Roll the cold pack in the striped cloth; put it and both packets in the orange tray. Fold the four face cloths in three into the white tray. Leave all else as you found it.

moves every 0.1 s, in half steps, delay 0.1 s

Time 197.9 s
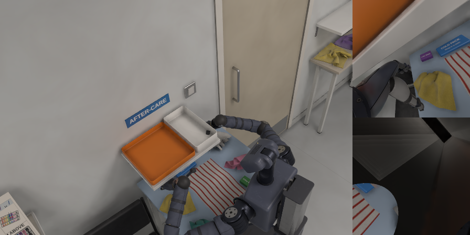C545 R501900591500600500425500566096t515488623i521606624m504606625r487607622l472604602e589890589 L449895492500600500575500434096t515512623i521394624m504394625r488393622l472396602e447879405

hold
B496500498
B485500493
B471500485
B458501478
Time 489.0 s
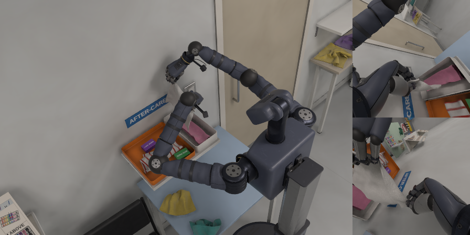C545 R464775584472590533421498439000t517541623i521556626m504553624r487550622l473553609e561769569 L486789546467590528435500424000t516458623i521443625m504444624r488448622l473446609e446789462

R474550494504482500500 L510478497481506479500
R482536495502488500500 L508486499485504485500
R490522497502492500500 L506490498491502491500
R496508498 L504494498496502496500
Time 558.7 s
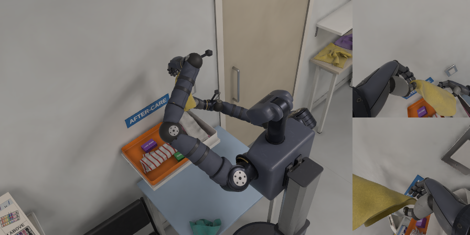C545 R471814577430476432434483573039t515520624i521574625m504574625r487574621l473576609e592850563 L476743560484596523555528421001t517459622i521442625m505444625r488447622l473445609e466739463

hold
hold
Rt500503500i500497500m500497500r500497500l500497500
Rt500504500i500499500m500499500
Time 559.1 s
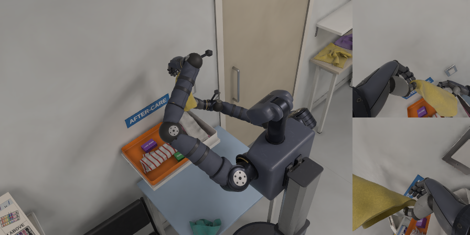C545 R471814577430476432434483573038t515520624i521573625m504574625r487574621l473576610e591849563 L476743560484596523555528421001t517459622i521442625m505444625r488447622l473445609e466739463

Rt500502500i500498500m500497500l500498500
Rt500503500m500499500
Ri500498500m500497500r500497500l500497500
Ri500499500m500499500
Rt500506499i500497500m500498500
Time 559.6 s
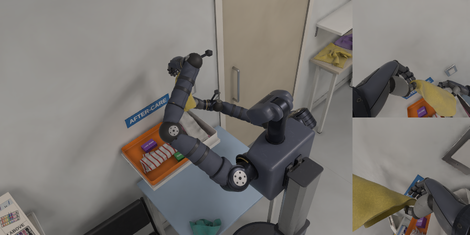C545 R471814577430476432434483573031t515525624i521571625m504571625r487570621l473573610e591849563 L476743560484596523555528421001t517459622i521442625m505444625r488447622l473445609e466739463

Rt499500500i500501500m501500500
Rt500504500i500498500m500498500r500497500l500497500
Rt500501500i500497500m500497500
Rt500501500i500496500m500496500
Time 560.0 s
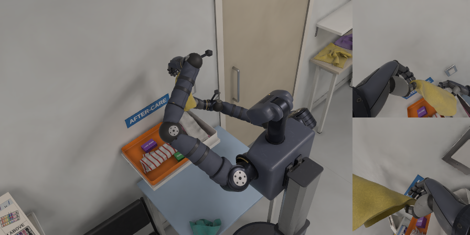C545 R471814577430476432434483573027t515527624i521570625m504569625r487568621l473570610e591849563 L476743560484596523555528421001t517459622i521442625m505444625r488447622l473445609e466739463

Rt500502500i500499500m500499500
Rt500507499i500498500m500499500r500497500l500497500
Rt500499500i500501500
Rt500502500i500498500m500498500r500498500
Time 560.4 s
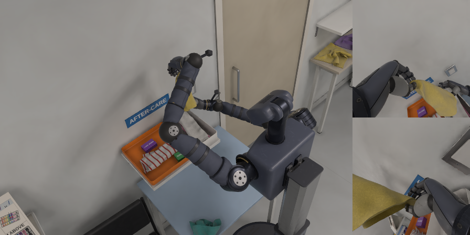C545 R471814577430476432434483573020t515531624i521566625m504566625r487565621l473567610e591849563 L476743560484596523555528421001t517459622i521442625m505444625r488447622l473445609e466739463

Rt500499501i500497500m500497500
Rt500501500i500499500m500499500
Rt500506498i500497499m500498499
Rt500501500i500499500m500499500r500498500l500497500
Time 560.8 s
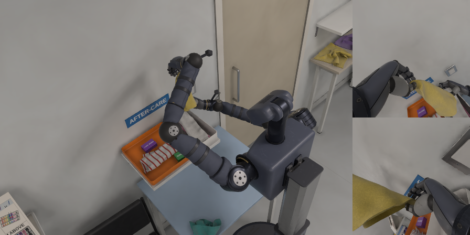C545 R471814577430476432434483573017t515532624i521564625m504564625r487563621l473565610e591849563 L476743560484596523555528421001t517459622i521442625m505444625r488447622l473445609e466739463

Rt500504499i500498500m500498500
Rt500499501i500497500m500497500r500498500
Rt500501500i500499500m500499500
Rt500498501i500499500m500499500
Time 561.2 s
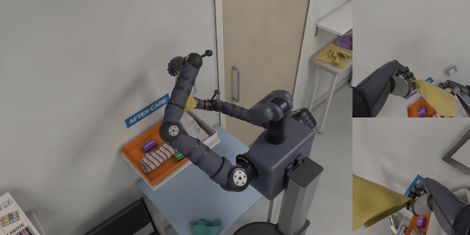C545 R471814577430476432434483573011t515535623i521561625m504561625r487561621l473562610e591849563 L476743560484596523555528421001t517459622i521442625m505444625r488447622l473445609e466739463

Rt500501500
Rt500505498i500498499m500498499r500497500l500497500
Rt500502500i500497500m500496500
hold
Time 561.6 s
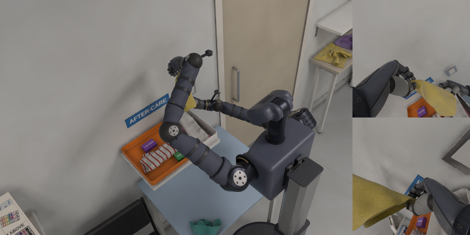C545 R471814577430476432434483573009t515536623i521560625m504560625r487560621l473562610e591849563 L476743560484596523555528421001t517459622i521442625m505444625r488447622l473445609e466739463

Ri500498501
Rt500502500i499500500r500496500l500496500
Rt501507498i500498499m500499499
Rt501511497i500495498m500497499r500496500l500496500
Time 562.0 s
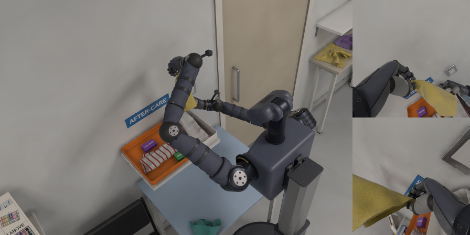C545 R471814577430476432434483573006t515537624i521558625m504557625r487557621l473558610e591849563 L476743560484596523555528421001t517459622i521442625m505444625r488447622l473445609e466739463

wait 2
Rr500499500
Rl500499500
Rt500507497
hold
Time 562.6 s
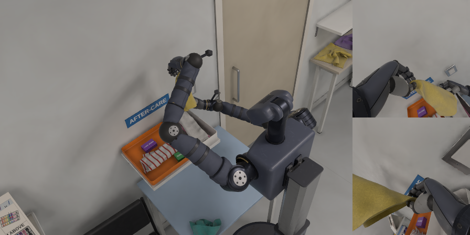C545 R471814577430476432434483573000t516541623i521557625m504555624r487552621l473554610e591849563 L476743560484596523555528421001t517459622i521442625m505444625r488447622l473445609e466739463

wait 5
R502498500504500500500 L498500498
R506494502506500498500e509486517 L496500496500502500500
R510486507510500493500e522472533 L492500494498506500500
R513478509515500489500e527462544 L489500489498510502500
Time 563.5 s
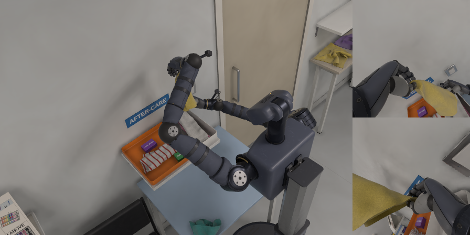C545 R471813578430480432434482573000t516541623i521557625m504555624r487552621l473554610e592848565 L475743559484596523554528421001t517459622i521442625m505444625r488447622l473445609e465740463

R517474511517500487500e531450550 L485500487498512504500
R519472511519500487500e535440552 L485500487498512502500
R519470511521500485500e533434550 L485500487498512502500
R519470509521500485500e531432546 L485500487498512502500
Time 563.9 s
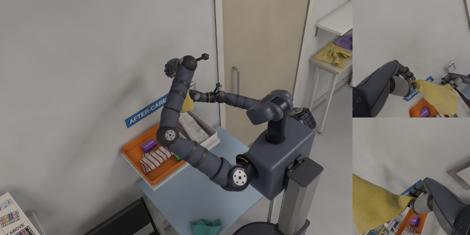C545 R475808580429496430432478570000t516541623i521557625m504555624r487552621l473554610e599838575 L472743557485596522547527416001t517459622i521442625m505444625r488447622l473445609e462742460

R519470511521500485500 L483502487496512502500
R517470509521500485500 L485502487496514502500
R517470509521500485500 L485502487498514502500
R517470509519500485500 L485502487498512502500
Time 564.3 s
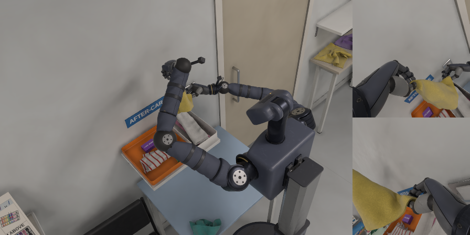C545 R479802582429514431430475567000t516541623i521557625m504555624r487552621l473554610e605823584 L468744554485597521538525411001t517459622i521442625m505444625r488447622l473445609e459744457

R518470507519500483500 L485504487498512502500
R516470507521500483500 L487504489498512502500
R514470507521500485500 L489504489496512502500
R514470505521500485500 L489502489496512502500
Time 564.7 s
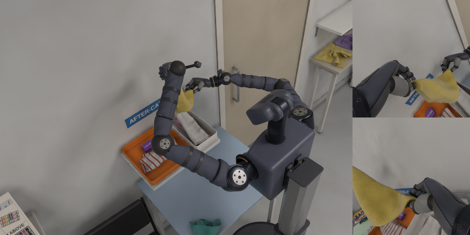C545 R482797584432533435427473563000t516541623i521557625m504555624r487552621l473554610e610808589 L465745551486597521529524407001t517459622i521442625m505444625r488447622l473445609e457747455

R514470505521500485500 L487504489498514502500
R512470505521500485500 L487504489498514502500
R510472503521500485500e504444504 L489504489498512502500
R510472503523500485500 L491504491498512504500e495506490
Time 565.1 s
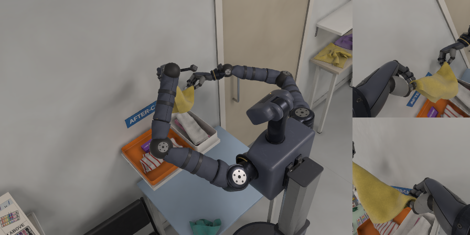C545 R485791586436550441424472559000t516541623i521557625m504555624r487552621l473554610e611796591 L463745549486597520519523404000t518459622i521442625m505444625r488447622l473445609e455749453

R510470501523500485500 L493506492498514504500
R508470499523498485500 L493504492498514504500
R506472498525496486500 L493506492498514504500
R504472498525498486500 L492506494500514506500
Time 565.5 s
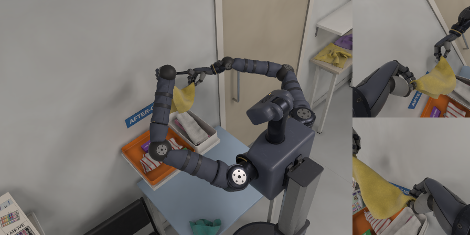C545 R487785586443566451421470553000t516541623i521557625m504555625r487552621l473554610e612785591 L461747547486597520509521403000t518459622i521442625m505444625r488447622l473445609e453751451

R502472496525498486500 L492508496500514506500
R500472494525496486500 L494506494500514506500
R500472494525496486500 L494506494499514508500
R501472492527496488500 L494508494499514508500
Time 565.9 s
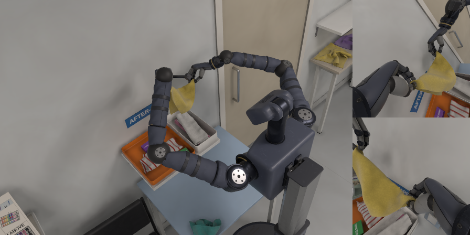C545 R488780586451579464416469545000t516542623i521557625m504555625r487552621l473554610e609777590 L459748546483596521497521402000t518459622i521442625m505444625r488447622l473445609e452753450

R503472492527494488500 L496512494499514508500
R501472492529494486500 L496514494499514510500
R501472492529494486500 L496514494499514510500
R501474492529494486500 L496516494501516510500
